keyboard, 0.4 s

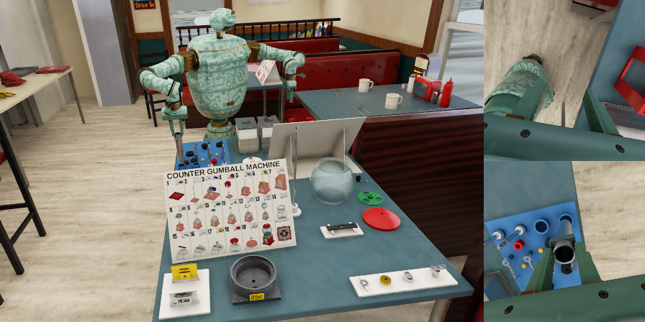R -324 576 1410, 1 100 0, -99 1 -12, 30. L 269 600 1943, 0 100 0, 12 0 -99, 56. Base. Camera 778, -2 46 89, 100 4 0

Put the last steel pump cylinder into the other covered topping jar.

R> d60 r30 w50 x30
